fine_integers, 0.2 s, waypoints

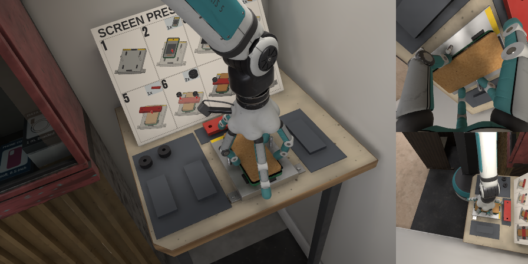R 612 192 44, 0 0 -100, 100 0 0, 73, tips 0 -46 147, 103 -34 136, 26 35 147, -26 36 147, -107 -34 134. Camera 423 -204 575, 13 69 -71, 92 -35 -17
61230,19151,4415,22141,22238,-3,7316,0,-4556,14662,10328,-3384,13647,2602,3544,14668,-2634,3551,14662,-10735,-3449,13434

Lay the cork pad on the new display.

61287,19177,3972,22138,22238,12,5843,0,-4332,14620,10316,-3390,13656,2500,3338,14588,-2582,3302,14611,-10770,-3452,13414
